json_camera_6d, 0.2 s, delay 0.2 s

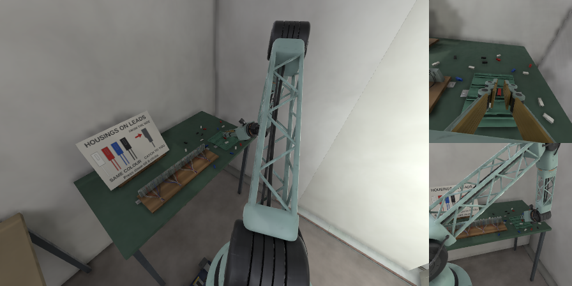R 90 -68 1252, -57 5 82, 72 -45 53, 19. Camera 820, 0 -76 -64
{"arm": {"position": [0.090, -0.068, 1.252], "rotation": [-0.393, -0.893, -0.218, 0.718, -0.446, 0.534], "gripper": 0.019}}

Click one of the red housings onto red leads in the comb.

{"arm": {"position": [0.090, -0.062, 1.256], "rotation": [-0.395, -0.893, -0.216, 0.720, -0.447, 0.531], "gripper": 0.019}}
